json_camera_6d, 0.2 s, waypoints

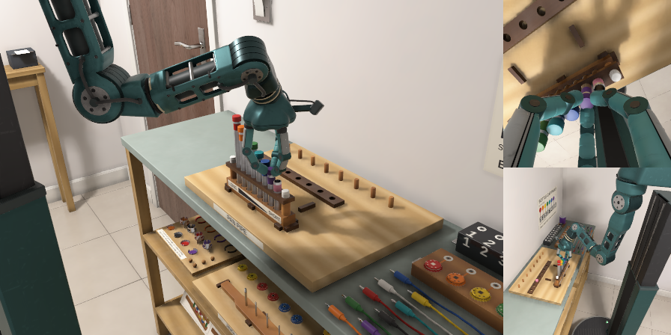R 39 -1 992, 5 90 43, -46 40 -79, 11, tips 0 -15 151, 11 7 151, -12 7 151. Base. Camera 573, -5 -90 -44
{"arm": {"position": [0.039, -0.001, 0.992], "rotation": [0.886, 0.160, -0.435, -0.461, 0.404, -0.790], "gripper": 0.011, "thumb": [0.000, -0.015, 0.151], "index": [0.011, 0.007, 0.151], "middle": [-0.012, 0.007, 0.151]}, "base": [0.000, 0.000, 0.000]}

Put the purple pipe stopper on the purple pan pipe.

{"arm": {"position": [0.039, 0.000, 0.992], "rotation": [0.886, 0.159, -0.435, -0.461, 0.405, -0.790], "gripper": 0.036, "thumb": [0.000, 0.018, 0.127], "index": [-0.027, -0.015, 0.113], "middle": [0.027, -0.015, 0.113]}, "base": [0.000, 0.000, 0.000]}
